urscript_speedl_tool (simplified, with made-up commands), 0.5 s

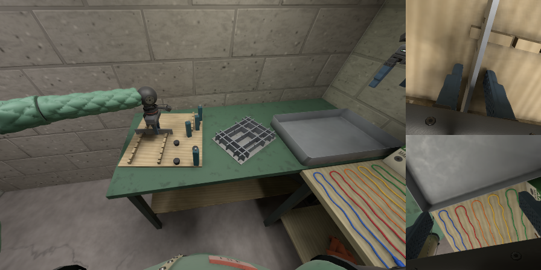R 694 219 502, 0 100 0, 100 0 3, 110. L -256 518 576, 0 100 -1, 0 -1 -100, 28. Base. Head -2 43. Camera 569, 0 69 72, 100 0 0

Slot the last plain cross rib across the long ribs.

right: speedl(in_tool([0.000, 0.000, 0.000, 0.00, 0.00, 0.00]), a=5)
right: rq_move(0)
left: speedl(in_tool([0.000, 0.000, 0.001, 0.01, 0.00, 0.00]), a=5)
left: rq_move(255)
set_base([0.000, 0.000, 0.000])
set_head([0.00, 0.00])
